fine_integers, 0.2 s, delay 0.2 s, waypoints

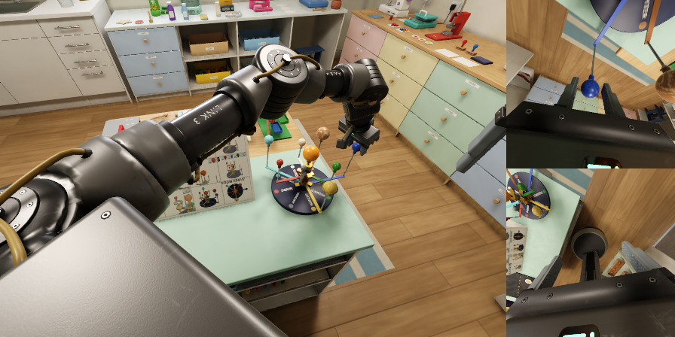R 442 -120 471, 0 0 -100, 0 -100 0, 110. L 761 93 177, 37 -14 -92, 37 93 0, 43. Base. Head 36 48. Camera 114 47 683, 54 39 -74, 59 -81 0
44151,-12011,47097,31414,-2,-3,11000,76109,9260,17672,5124,26849,-1029,4307,0,0,0,6288,8386

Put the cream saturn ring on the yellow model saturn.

44079,-12042,47145,31416,-2,8,11000,76053,9269,17965,5085,26883,-1050,4307,21,40,-4,6284,8385
